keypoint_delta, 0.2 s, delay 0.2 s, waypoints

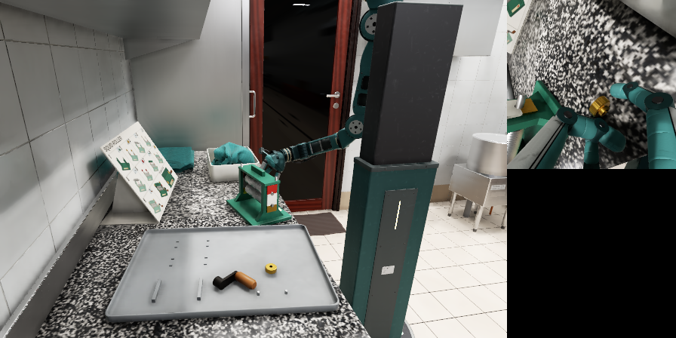R 21 491 1206, -63 72 -27, 67 69 28, 50, tips 0 29 106, 32 18 153, -30 17 153. Base. Camera 1358, 0 33 94, 100 -1 0

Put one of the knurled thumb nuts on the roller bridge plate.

R484488493526535511532513514t500500500i499499500m500500500 B500500500
